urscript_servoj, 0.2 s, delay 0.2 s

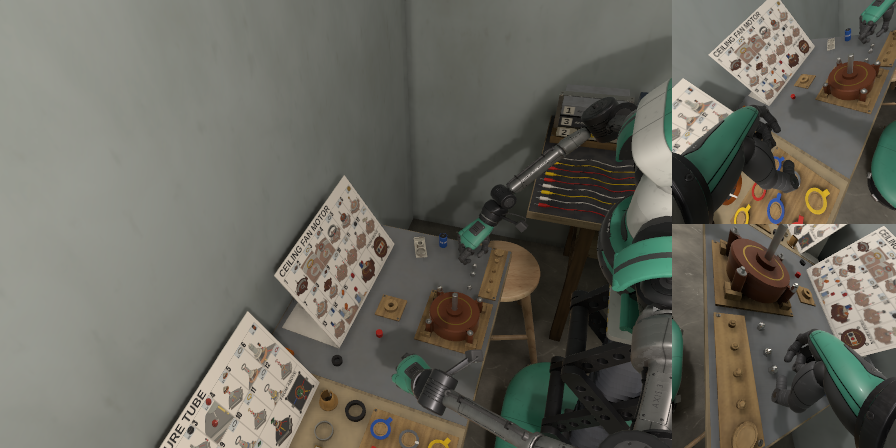R joints 41 62 -81 99 72 -23 -18, 399 -205 26, 0 0 -100, 63 78 0, 12, tips 17 28 106, 17 67 108, 6 44 74, -10 40 66, -21 39 60. L joints 73 88 -95 110 107 -36 -25, 400 319 188, -11 -14 -98, -82 58 1, 31, tips 16 -15 107, 16 -78 108, 6 -44 75, -10 -40 66, -22 -39 59. Torso joints 359. Base. Camera 238 836 1235, 37 -62 -70, -91 -39 -13
servoj([0.7238, 1.0863, -1.4052, 1.7237, 1.2535, -0.4078, -0.3088]) # right
rq_move(222) # right
set_thumb([0.017, 0.028, 0.106]) # right
set_index([0.017, 0.067, 0.108]) # right
set_middle([0.006, 0.044, 0.074]) # right
set_ring([-0.010, 0.040, 0.066]) # right
set_little([-0.021, 0.039, 0.060]) # right
servoj([1.2766, 1.5355, -1.6584, 1.9123, 1.8738, -0.6305, -0.4438]) # left
rq_move(173) # left
set_thumb([0.016, -0.015, 0.107]) # left
set_index([0.016, -0.078, 0.108]) # left
set_middle([0.006, -0.044, 0.075]) # left
set_ring([-0.010, -0.040, 0.066]) # left
set_little([-0.022, -0.039, 0.059]) # left
set_torso([0.359])
set_base([0.000, 0.000, 0.0000])

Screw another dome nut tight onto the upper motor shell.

servoj([0.7041, 1.0388, -1.4168, 1.6703, 1.2440, -0.3937, -0.3229]) # right
rq_move(232) # right
set_thumb([0.018, 0.030, 0.106]) # right
set_index([0.018, 0.063, 0.107]) # right
set_middle([0.006, 0.044, 0.075]) # right
set_little([-0.021, 0.039, 0.059]) # right
rq_move(171) # left
set_thumb([0.016, -0.015, 0.108]) # left
set_little([-0.021, -0.039, 0.059]) # left
